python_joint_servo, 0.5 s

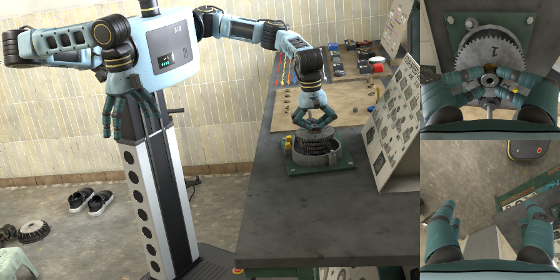R joints 7 108 2 106 -70 94 106, 387 -439 314, 0 0 -100, 0 100 0, 112, tips 19 -66 131, 19 66 131, -19 66 131, -19 -66 131. L joints 75 18 -83 63 -104 86 -99, 566 100 101, 0 0 -100, -80 -60 0, 17, tips 19 17 108, 19 -16 108, -19 -15 107, -19 15 107. Torso joints 778. Base. Camera 1253 -1115 677, -63 68 -37, 77 62 -16
right.servo_j([0.123, 1.890, 0.037, 1.853, -1.220, 1.635, 1.850])
right.gripper.move(0.112)
right.move_thumb(0.019, -0.066, 0.131)
right.move_index(0.019, 0.066, 0.131)
right.move_middle(-0.019, 0.066, 0.131)
right.move_ring(-0.019, -0.066, 0.131)
left.servo_j([1.308, 0.316, -1.441, 1.107, -1.819, 1.498, -1.720])
left.gripper.move(0.017)
left.move_thumb(0.019, 0.017, 0.108)
left.move_index(0.019, -0.016, 0.108)
left.move_middle(-0.019, -0.015, 0.107)
left.move_ring(-0.019, 0.015, 0.107)
torso.move(0.778)
base.move(0.000, 0.000, 0.000)

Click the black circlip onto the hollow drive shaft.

right.servo_j([0.087, 1.900, 0.061, 1.839, -1.212, 1.627, 1.844])
left.servo_j([1.295, 0.296, -1.449, 1.069, -1.824, 1.481, -1.736])
left.gripper.move(0.001)
left.move_thumb(0.019, 0.012, 0.106)
left.move_index(0.019, -0.008, 0.105)
left.move_middle(-0.019, -0.009, 0.104)
left.move_ring(-0.019, 0.008, 0.104)
